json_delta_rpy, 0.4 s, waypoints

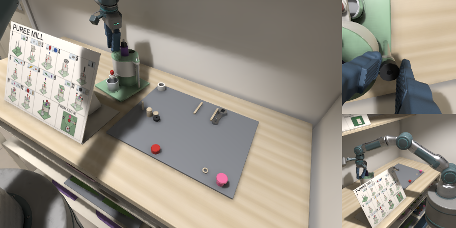R 694 330 159, 7 15 -99, 36 92 16, 25. Base. Camera 113 -322 546, 64 36 -68, 54 -84 6

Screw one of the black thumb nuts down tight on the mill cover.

{"arm": {"position": {"x": 4.9, "y": -2.8, "z": -0.3}, "rotation": {"roll": 0.5, "pitch": -0.1, "yaw": -23.6}, "grip": 0.15}, "base": {"forward": -0.1, "left": 0.0, "turn_left": 0.0}}
